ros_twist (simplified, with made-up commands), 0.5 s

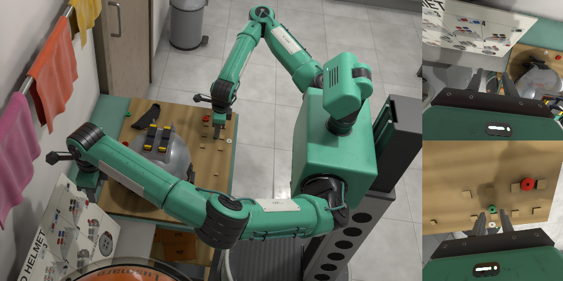R 417 -210 63, -1 1 -100, 8 -100 -1, 33. L 704 316 312, 0 0 -100, 4 -100 0, 45. Base. Camera 388 966 1350, 3 -66 -75, -98 -15 10

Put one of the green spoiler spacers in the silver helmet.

right_twist: {linear: {x: 0.006, y: 0.002, z: -0.048}, angular: {x: 0.00, y: 0.00, z: 0.00}}
right_gripper: {position: 0.033}
left_twist: {linear: {x: 0.000, y: 0.000, z: 0.000}, angular: {x: 0.00, y: 0.00, z: 0.00}}
left_gripper: {position: 0.045}
cmd_vel: {linear: {x: 0.000, y: 0.000}, angular: {z: 0.000}}
